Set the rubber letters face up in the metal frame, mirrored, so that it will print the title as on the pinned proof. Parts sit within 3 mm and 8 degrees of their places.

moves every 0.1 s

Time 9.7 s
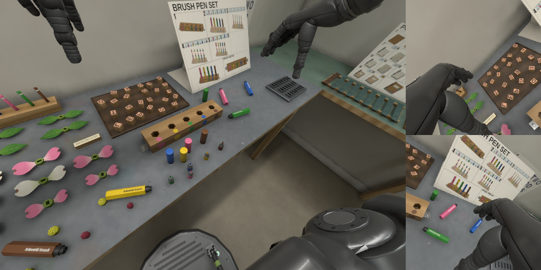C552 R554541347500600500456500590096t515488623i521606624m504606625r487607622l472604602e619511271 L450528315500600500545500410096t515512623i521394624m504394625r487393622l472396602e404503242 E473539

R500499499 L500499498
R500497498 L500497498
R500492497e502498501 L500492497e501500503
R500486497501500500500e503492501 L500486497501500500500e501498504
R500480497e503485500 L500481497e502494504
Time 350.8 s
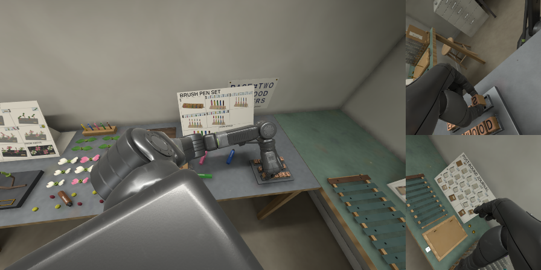C548 R650548208500600500583500555096t515488623i521606624m504606625r487607622l472604602e581511134 L570654326520598501487501599006t515468624i516440625m507455562r490457556l478459551e487612335 E557548

hold
hold
hold
L499500501
L499501501
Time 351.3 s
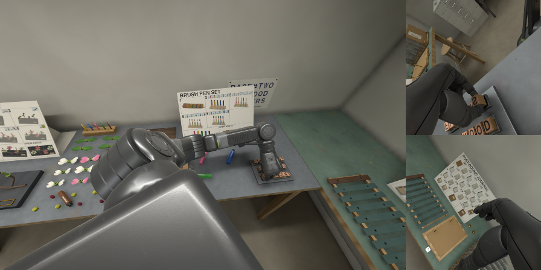C548 R650548208500600500583500555096t515488623i521606624m504606625r487607622l472604602e581511134 L570656326520598501487501599006t515468624i516440625m507455562r490457556l478459551e487612334 E557548

L500502501
L500503501
L500505501
L499506500
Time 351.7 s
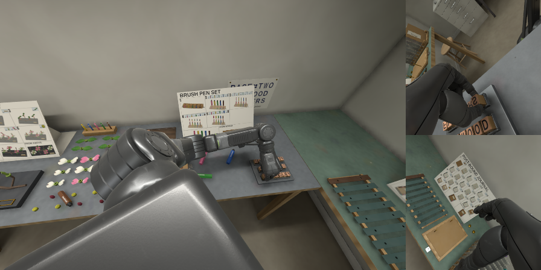C548 R650548208500600500583500555096t515488623i521606624m504606625r487607622l472604602e581511134 L571657327520598501487501599006t515468624i516440625m507455562r490457556l478459551e487612334 E557548

L499506500
L499504500
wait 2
Lt504470488i506529486
Lt502485495i503515495
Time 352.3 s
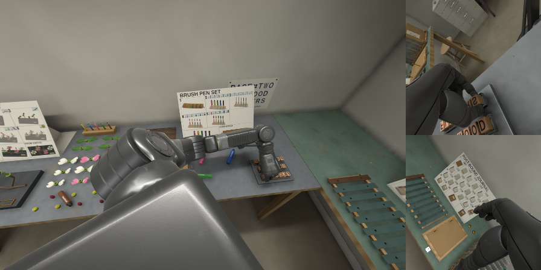C548 R650548208500600500583500555096t515488623i521606624m504606625r487607622l472604602e581511134 L571659326520598501487501599006t515468624i516440625m507455562r490457556l478459551e487613334 E557548

Lt500500499i500500501
L499500501500499501500t500501500i500499500
Lt500501500i499499499
L499500501500499500500t500501500i500499499
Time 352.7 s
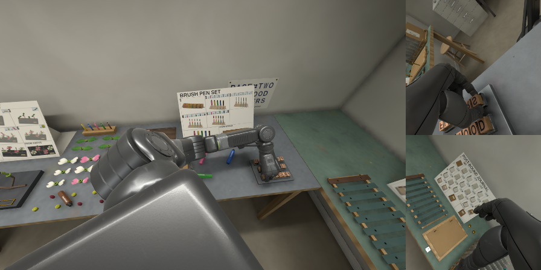C548 R650548208500600500583500555096t515488623i521606624m504606625r487607622l472604602e581511134 L570659327519598502486501599010t515471624i515438626m507455562r490457556l478459551e487613334 E557548

L499499500t500503500i500497500
L499498500t500504500i500495500m500500502r500501502l500501501
L499496500i499495500m500502507r500502506l501502505
L499490501t500501501i499497500m500501505r500501504l500501504
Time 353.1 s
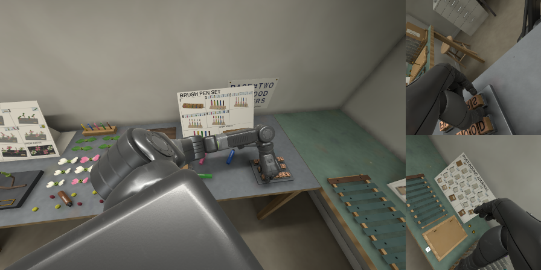C548 R650548208500600500583500555096t515488623i521606624m504606625r487607622l472604602e581511134 L570659326520598502486501599015t515474624i515433625m507456565r490458558l478460552e487613334 E557548

L500480501500501500500m500500505r500501503l501501506
L501465502500499502500i500501500m499499504r500502504
L503452503499496505500l501500504
L508442506499493507500l500500502
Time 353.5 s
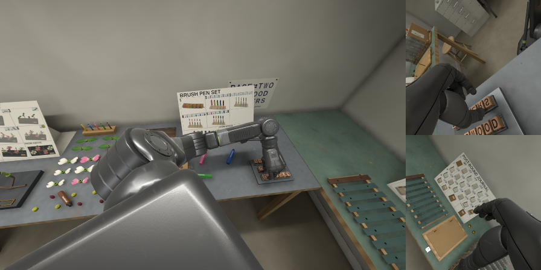C548 R650548208500600500583500555096t515488623i521606624m504606625r487607622l472604602e581511134 L571647327517599502484501599016t515474625i515432625m506456571r490461564l479461558e489610336 E557548

L515441511499492507500m500500502r500500502
L527450521499491507500r500499501
L537465530498491507500m500500502r500499501
L543481534498492507500
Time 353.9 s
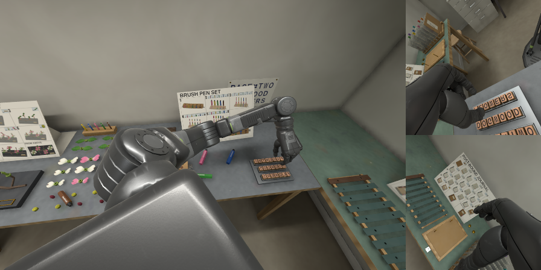C548 R650548208500600500583500555096t515488623i521606624m504606625r487607622l472604602e581511134 L578629333509600502474500597015t515474625i515432625m506456572r490460565l478461559e502599340 E557548

L542492534499493506500
L532501527500494505500m500500501
L522503519500496503500
L510502510
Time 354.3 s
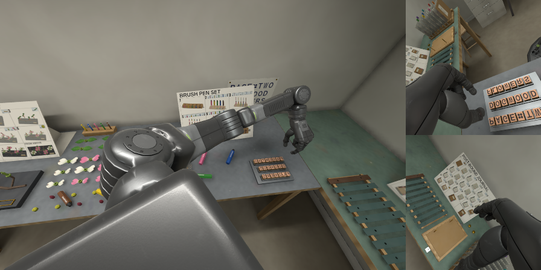C548 R650548208500600500583500555096t515488623i521606624m504606625r487607622l472604602e580511134 L593627345499600500465500594015t515474625i515432625m506456574r490460566l478461559e519586338 E557548

hold
hold
hold
hold
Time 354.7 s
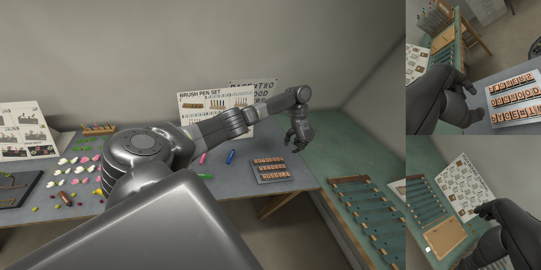C548 R650548208500600500583500555096t515488623i521606624m504606625r487607622l472604602e580512134 L594627346500600500465500594015t515474625i515432625m506456574r490460566l478461559e521584338 E557548

hold
hold
hold
hold
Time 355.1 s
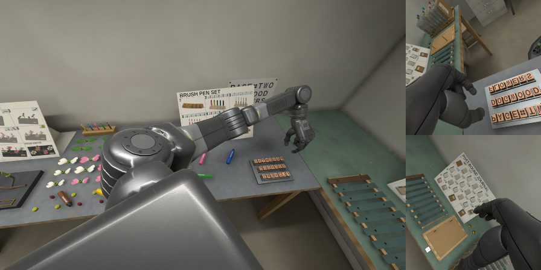C548 R650548208500600500583500555096t515488623i521606624m504606625r487607622l472604602e580512134 L594627346500600500465500594015t515474625i515432625m506456574r490460566l478461559e520584338 E557548

hold
hold
hold
hold
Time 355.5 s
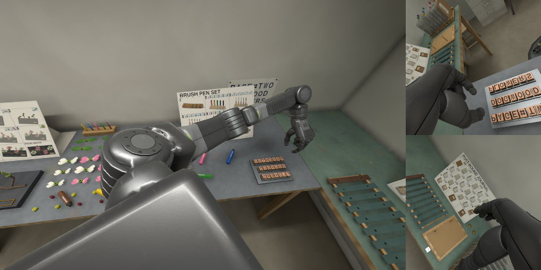C548 R650548208500600500583500555096t515488623i521606624m504606625r487607622l472604602e580512134 L594627346500600500465500594015t515474625i515432625m506456574r490460566l478461559e520584338 E557548

done
